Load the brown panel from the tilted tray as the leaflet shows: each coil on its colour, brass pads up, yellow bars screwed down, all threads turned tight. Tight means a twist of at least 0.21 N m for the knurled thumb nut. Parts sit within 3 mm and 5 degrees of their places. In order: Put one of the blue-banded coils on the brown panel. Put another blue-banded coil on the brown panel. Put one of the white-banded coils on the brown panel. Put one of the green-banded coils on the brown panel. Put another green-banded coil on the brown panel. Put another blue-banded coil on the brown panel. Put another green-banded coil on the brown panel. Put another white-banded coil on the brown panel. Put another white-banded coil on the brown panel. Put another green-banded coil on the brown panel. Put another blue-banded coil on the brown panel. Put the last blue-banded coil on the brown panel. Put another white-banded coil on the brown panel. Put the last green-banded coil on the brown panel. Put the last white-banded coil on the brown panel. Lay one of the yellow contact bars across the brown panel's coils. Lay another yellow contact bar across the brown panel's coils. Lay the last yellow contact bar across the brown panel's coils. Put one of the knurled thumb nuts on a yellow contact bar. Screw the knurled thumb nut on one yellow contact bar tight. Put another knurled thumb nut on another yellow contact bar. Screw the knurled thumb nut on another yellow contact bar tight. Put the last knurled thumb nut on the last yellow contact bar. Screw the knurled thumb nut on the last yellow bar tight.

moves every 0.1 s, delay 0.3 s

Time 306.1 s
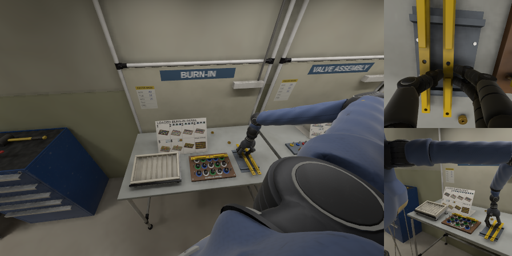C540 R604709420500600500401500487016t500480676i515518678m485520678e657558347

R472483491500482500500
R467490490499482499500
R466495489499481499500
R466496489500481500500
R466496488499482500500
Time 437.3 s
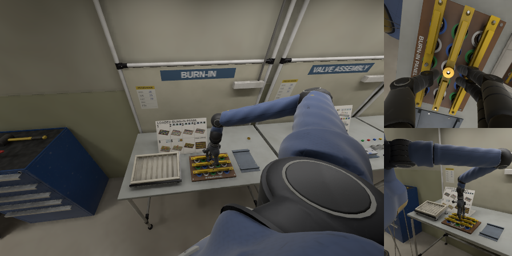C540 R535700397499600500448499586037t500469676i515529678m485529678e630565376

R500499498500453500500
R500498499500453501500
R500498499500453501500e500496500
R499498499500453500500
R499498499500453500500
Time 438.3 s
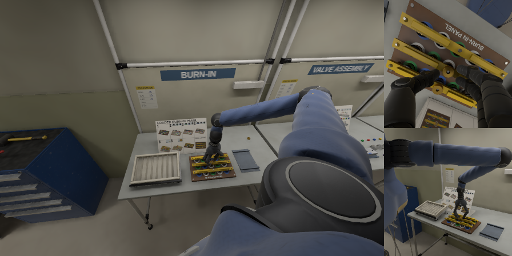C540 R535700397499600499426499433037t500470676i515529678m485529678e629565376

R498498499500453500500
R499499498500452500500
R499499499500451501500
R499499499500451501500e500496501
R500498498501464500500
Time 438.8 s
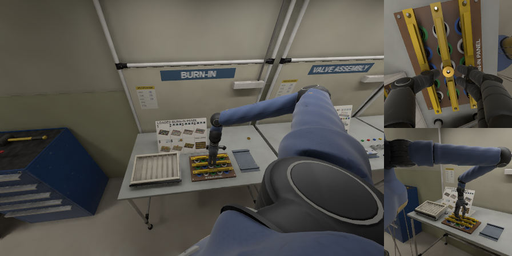C540 R534700397500600499505499400037t500470676i515529678m485529678e628564377

R499498498501483500500
R500498498
hold
hold
R499501499497501500500
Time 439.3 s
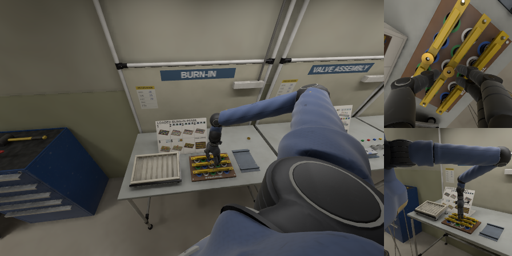C540 R534700397500600500562500422037t500470676i515529678m485529678e628563378

R499505500493500499500
R499507501493500499500
R499506500
R500503498
hold
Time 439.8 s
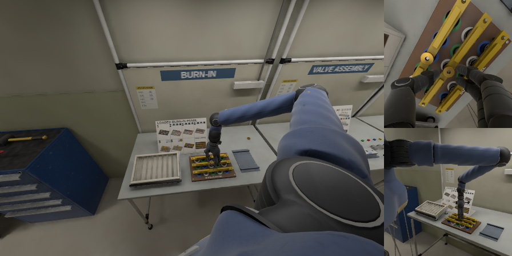C540 R534702398501600493562494422037t500470676i515529678m485529678e625564380

R501499498
Rt500505500i500494499m500496500
Rt500512500i500495500m500489500
R499499499t500512500i500499500m500489500
Rt500510500i500501500m500489500
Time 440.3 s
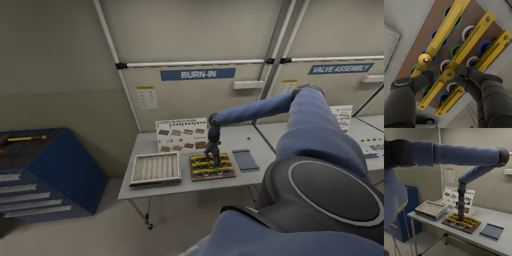C540 R534704398501600492561493421037t500470676i515529678m485529678e625564380

Rt500502499i500495499m500501500
Rt500510495i500487496m500494497
Rt500518491i500480494m500487494
Rt500522489i500478492m500484493
R500498499500500500500t500523489i500477492m500485494
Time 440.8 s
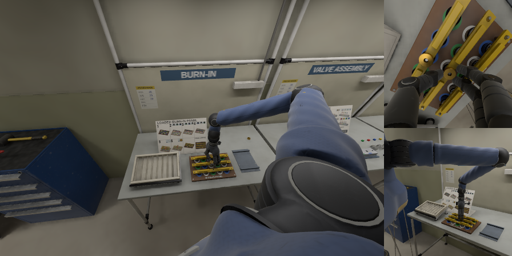C540 R534704398501600492561493421022t500479676i515527678m485520678e625564380

R501498501500503500500t500522490
R501498503501509499500i500476492
R501498502501524498500
R501498502501537497500
R502497501501542496500i500481493
R502497500501539496500e501501499
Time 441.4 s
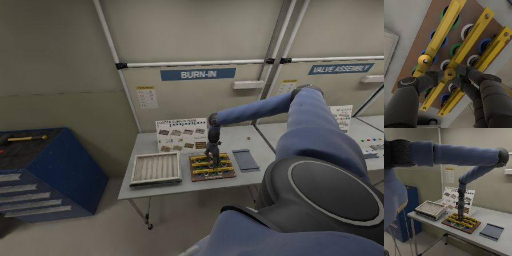C540 R534704398501600491552492415018t500482675i515525678m485519677e624565380

R501497500501527497500
R500497500501514499500
R500498499t500520491m500482493
hold
R499498499500502499500
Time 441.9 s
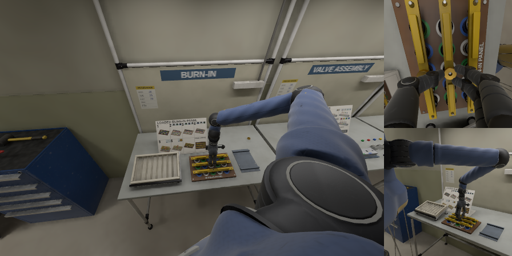C540 R534704398501600491494491401018t500482675i515523678m485521677e625565379

hold
hold
R499498497501500500500t500514494i500487495m500486495
R499498496501497500500t500504499i500496499m500496499
R499498496500492500500t500499500i500501500m500501500
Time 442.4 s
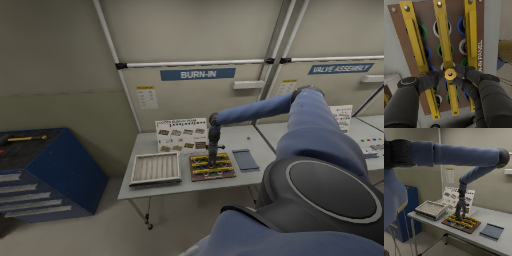C540 R534704398501600491491491401018t500482675i515523678m485522677e625565380

R500498496500485501500t500498500i500503500m500504500
R500498496500474502500t500498499i500504499m500505500
R500498497500464503500t500496500i500504500m500506501e497497502
R499499498500460503500t500493500
R499499499500462503500t500497501i500496500m500497501
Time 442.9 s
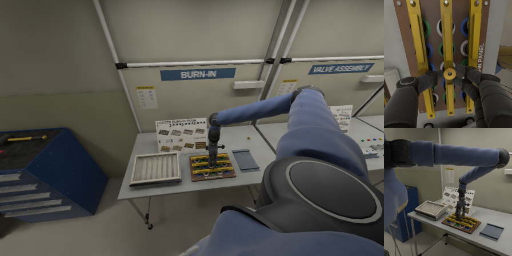C540 R535704398501600491510491401024t500478676i515525678m485523677e625565379

R499499498499477502500i500488500m500489500
Rt500499500i500488500m500488500
R500498500500501500500t500502499i500498499m500500499
Rt500509497i500493496m500499498
Rt500518494i500487494m500492495
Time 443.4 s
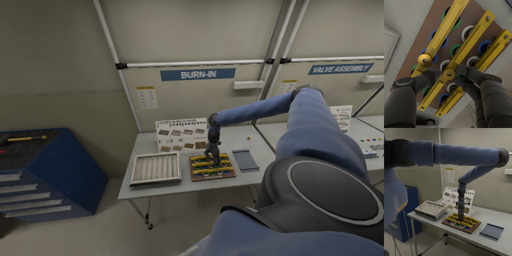C540 R534704397502600491563492422028t500473677i515526679m485520678e624565380

R500498500501500500500t500521491i500481492m500486494
Rt500519492
R500498500501501500500t500520492i500478492m500487495
R500497502501504500500
R500497503501508499500
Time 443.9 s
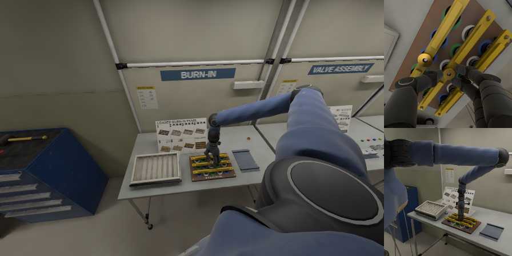C540 R534704397502600491562492422020t500479674i515526679m485517676e624565380

R501497503501520498500
R501497503501532497500
R502497502501536497500t500517493m500485495
R502497501501533497500e504497498
R501497500501523498500t500517492m500482493
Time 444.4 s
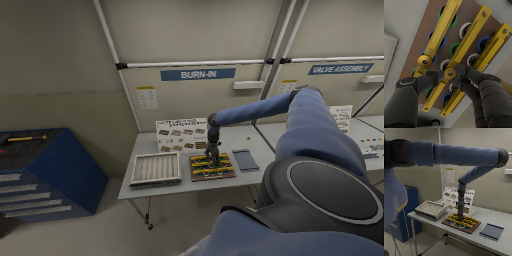C540 R534704398502600491544491410018t500481674i515523678m485519677e624566381

R500498500501513499500
R499498500501507499500
hold
R499498500500502500500
hold
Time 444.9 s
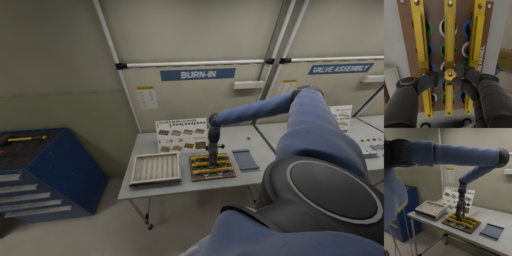C540 R534704398501600491504491400017t500481674i515522678m485520677e625565380

hold
R499497500500506499500
R499497500500510499500
R499498500501510499500
R499498500501508500500t500518493i500483494m500480492
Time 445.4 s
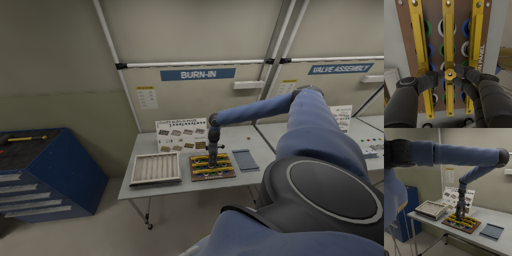C540 R534704398501600491503491400017t500481674i515522678m485520677e624565380

hold
hold
hold
R498498498500501500500t500509496i500492497m500489496
R499498496500499500500t500500499i500499500m500499500
